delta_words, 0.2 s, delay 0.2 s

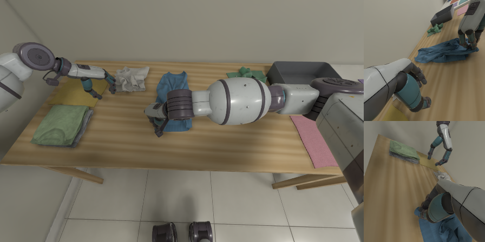R -106 541 322, 0 100 1, -76 -1 65, 0, tips 21 48 154, 31 63 155, 6 60 155. L -364 476 464, 0 100 0, -77 0 -64, 41, tips 21 -27 153, 29 -89 154, 6 -88 154. Base. Head -5 57. Camera 1386, 0 84 54, 100 0 0

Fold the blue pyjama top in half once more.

R right 8 up 18 away 36 tipaway 0 open 1t504532487i497479491m501491495 L right 0t500500500i500500500m500500500 B500500500 E501500
